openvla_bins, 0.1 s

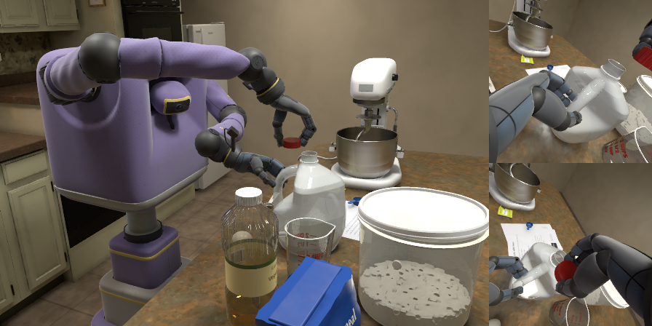R 112 -53 971, 3 94 33, 99 -8 13, 34, tips 17 11 106, 26 61 107, 7 61 107. L 81 47 1055, 54 68 -50, -73 8 -67, 20, tips 17 -22 105, 26 -58 106, 7 -58 106. Camera 1451, -3 -95 -32

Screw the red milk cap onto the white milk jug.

136 127 132 127 126 127 58 128 128 128 128 128 128 128 128 128 128 128 128 128 128 128 16 128 128 128 128 128 128 128 128 128
